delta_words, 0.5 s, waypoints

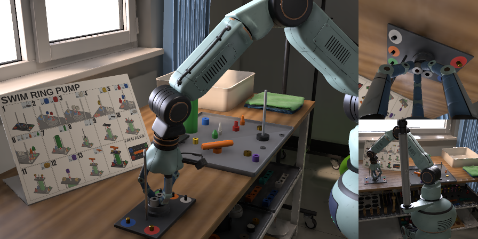R -48 516 929, -11 98 15, -64 5 -77, 19, tips 0 -18 146, 13 8 145, -17 8 146. Base. Camera 565, 0 32 95, 100 0 0

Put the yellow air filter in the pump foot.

R right 1 up 23 near 1 tipaway 0 open 2t500500500i501501500m500501500 B500500500
